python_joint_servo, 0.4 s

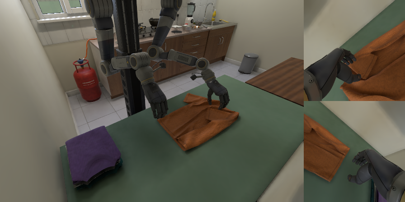R joints -3 0 -8 108 -7 -71 11, 454 -148 928, 2 0 -100, 100 -1 2, 47, tips 15 16 125, 21 77 126, 4 77 125, -12 78 122, -28 80 109. L joints -69 27 94 86 -2 -42 -35, 534 185 858, 18 0 -98, -98 0 -18, 47, tips 14 -15 125, 21 -78 125, 4 -77 126, -13 -78 122, -28 -80 110. Torso joints 700. Base. Camera 838 -433 1354, -66 43 -61, 56 83 -2
right.servo_j([-0.052, 0.000, -0.135, 1.890, -0.126, -1.233, 0.198])
right.gripper.move(0.047)
right.move_thumb(0.015, 0.016, 0.125)
right.move_index(0.021, 0.077, 0.126)
right.move_middle(0.004, 0.077, 0.125)
right.move_ring(-0.012, 0.078, 0.122)
right.move_little(-0.028, 0.080, 0.109)
left.servo_j([-1.200, 0.466, 1.636, 1.497, -0.034, -0.739, -0.611])
left.gripper.move(0.047)
left.move_thumb(0.014, -0.015, 0.125)
left.move_index(0.021, -0.078, 0.125)
left.move_middle(0.004, -0.077, 0.126)
left.move_ring(-0.013, -0.078, 0.122)
left.move_little(-0.028, -0.080, 0.110)
torso.move(0.700)
base.move(0.000, 0.000, 0.000)

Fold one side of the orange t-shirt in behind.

right.servo_j([-0.063, -0.050, -0.146, 1.908, -0.155, -1.194, 0.221])
right.move_index(0.021, 0.078, 0.126)
right.move_little(-0.027, 0.081, 0.109)
left.servo_j([-1.420, 0.451, 1.811, 1.706, -0.045, -0.884, -0.566])
left.gripper.move(0.046)
left.move_thumb(0.015, -0.016, 0.124)
left.move_middle(0.004, -0.077, 0.125)
left.move_little(-0.027, -0.080, 0.109)
